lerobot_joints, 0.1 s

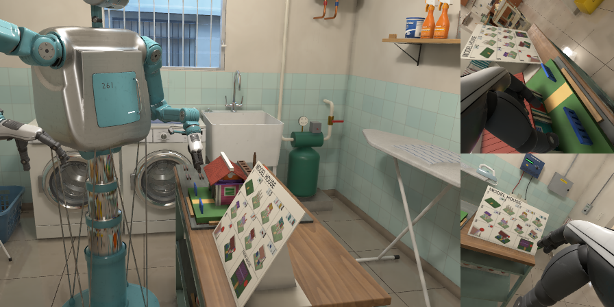R joints 3 112 -51 108 -148 -33 -117, 337 -431 1130, 16 36 -92, 88 38 30, 96, tips 15 -12 123, 21 106 124, 4 106 125. L joints -20 25 -6 124 27 -59 -23, 314 226 949, 10 9 -99, -79 61 -2, 30, tips 15 -16 125, 15 -78 126, 6 -44 74. Torso joints 496. Base. Camera 1279 -980 1450, -53 80 -27, 83 56 4
{"right_j1.pos": 2.8, "right_j2.pos": 112.0, "right_j3.pos": -51.1, "right_j4.pos": 107.9, "right_j5.pos": -147.9, "right_j6.pos": -32.7, "right_j7.pos": -117.5, "right_grip.pos": 100, "right_thumb_x.pos": 15.0, "right_thumb_y.pos": -12.0, "right_thumb_z.pos": 123.1, "right_index_x.pos": 21.2, "right_index_y.pos": 105.6, "right_index_z.pos": 124.2, "right_middle_x.pos": 4.1, "right_middle_y.pos": 106.3, "right_middle_z.pos": 125.3, "left_j1.pos": -20.5, "left_j2.pos": 24.8, "left_j3.pos": -6.4, "left_j4.pos": 124.4, "left_j5.pos": 26.9, "left_j6.pos": -59.1, "left_j7.pos": -22.8, "left_grip.pos": 31, "left_thumb_x.pos": 15.0, "left_thumb_y.pos": -15.6, "left_thumb_z.pos": 124.6, "left_index_x.pos": 14.9, "left_index_y.pos": -77.7, "left_index_z.pos": 125.8, "left_middle_x.pos": 6.1, "left_middle_y.pos": -43.5, "left_middle_z.pos": 74.2, "t1.pos": 496.0, "forward.pos": 0.0, "left.pos": 0.0, "turn_left.pos": 0.0}

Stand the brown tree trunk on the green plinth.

{"right_j1.pos": 2.7, "right_j2.pos": 112.0, "right_j3.pos": -51.0, "right_j4.pos": 107.9, "right_j5.pos": -147.9, "right_j6.pos": -32.7, "right_j7.pos": -117.4, "right_grip.pos": 100, "right_thumb_x.pos": 15.0, "right_thumb_y.pos": -12.0, "right_thumb_z.pos": 123.1, "right_index_x.pos": 21.2, "right_index_y.pos": 105.6, "right_index_z.pos": 124.3, "right_middle_x.pos": 4.0, "right_middle_y.pos": 106.3, "right_middle_z.pos": 125.3, "left_j1.pos": -20.8, "left_j2.pos": 24.2, "left_j3.pos": 0.2, "left_j4.pos": 132.3, "left_j5.pos": 26.1, "left_j6.pos": -67.6, "left_j7.pos": -15.0, "left_grip.pos": 28, "left_thumb_x.pos": 16.0, "left_thumb_y.pos": -20.6, "left_thumb_z.pos": 123.6, "left_index_x.pos": 15.9, "left_index_y.pos": -71.7, "left_index_z.pos": 124.8, "left_middle_x.pos": 6.1, "left_middle_y.pos": -43.5, "left_middle_z.pos": 72.2, "t1.pos": 496.6, "forward.pos": 0.0, "left.pos": -0.2, "turn_left.pos": 0.0}
